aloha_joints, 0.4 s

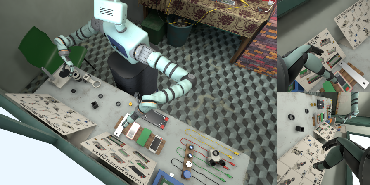R joints 51 45 -15 126 96 -91 -25, 489 -103 297, 72 12 -68, -19 98 -2, 56, tips 13 5 105, 18 73 105, 3 74 106. L joints -27 84 48 116 115 -72 47, 404 435 279, 6 -31 -95, -99 -10 -3, 81, tips 13 10 103, 18 -89 104, 3 -90 105. Torso joints 219. Base. Camera 527 712 1159, -29 -37 -89, -72 69 -5
[-0.476, 1.475, 0.846, 2.031, 2.002, -1.250, 0.828, 1.00, 0.013, 0.010, 0.103, 0.018, -0.089, 0.104, 0.003, -0.090, 0.105, 0.894, 0.790, -0.258, 2.200, 1.682, -1.589, -0.434, 0.69, 0.013, 0.005, 0.105, 0.018, 0.073, 0.105, 0.003, 0.074, 0.106, 0.219, 0.000, 0.000, 0.000]

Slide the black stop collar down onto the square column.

[-0.476, 1.474, 0.842, 2.032, 2.000, -1.246, 0.827, 1.00, 0.013, 0.010, 0.103, 0.018, -0.089, 0.104, 0.003, -0.090, 0.105, 0.929, 0.556, -0.542, 2.196, 1.250, -1.659, -0.117, 0.70, 0.013, 0.005, 0.104, 0.018, 0.074, 0.106, 0.003, 0.074, 0.105, 0.220, 0.000, 0.000, 0.000]
